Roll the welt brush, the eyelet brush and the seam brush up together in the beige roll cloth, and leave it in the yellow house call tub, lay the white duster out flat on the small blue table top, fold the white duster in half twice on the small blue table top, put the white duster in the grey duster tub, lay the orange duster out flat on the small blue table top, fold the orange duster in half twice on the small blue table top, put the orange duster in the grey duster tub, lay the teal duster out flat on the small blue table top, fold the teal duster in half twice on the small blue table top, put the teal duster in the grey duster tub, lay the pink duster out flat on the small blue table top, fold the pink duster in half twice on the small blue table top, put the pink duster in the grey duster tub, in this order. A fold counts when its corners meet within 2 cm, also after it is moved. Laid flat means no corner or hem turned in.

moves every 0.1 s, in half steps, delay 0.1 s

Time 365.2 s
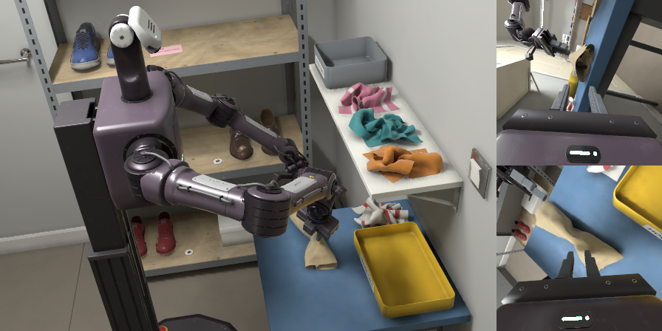C534 R524780567495592539567532433021e492684481 L527795622517500401486599497037e456730673

R493498487494532513500 L488494497503500490500
R493498487494532513500e498500500 L490494497501500490500
R495498487494534513500e500500500 L490494497501500490497
R495498487495534511503e498502498 L488494497501502490500
R495498487495534511500 L488496497501502490500
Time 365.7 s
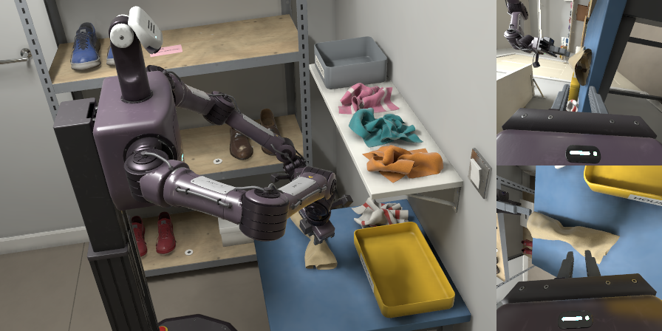C534 R523780564496593536538535414024e491685479 L525794621516500401495600499037e454729676

R495498487495534511500 L491494495501500490500
R493498487497534512500 L490496497501500490496
R495500489497534512500 L488494497501500488500
R495500489497534512500 L488496497503500488500
R497500490497534510500 L490496497503502490500
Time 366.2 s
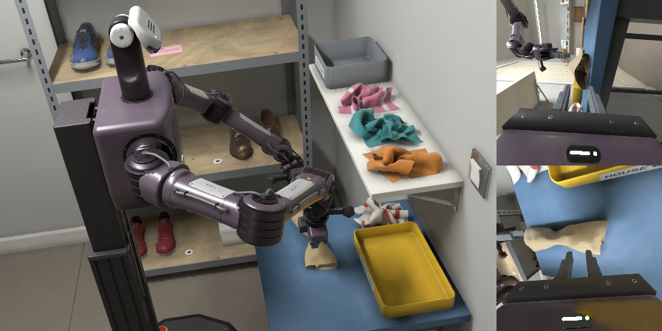C534 R522780561496594534503534406024e490686477 L522793620516500401506600501033e451729678

R495500489495534509503 L488496497501502490500
R495502489495534509500 L488494497501500490500
R497502492497534510500 L488496497501500490497
R495502491497536510500 L491496495501502490500
R495502489497536510500 L491496495501502490500
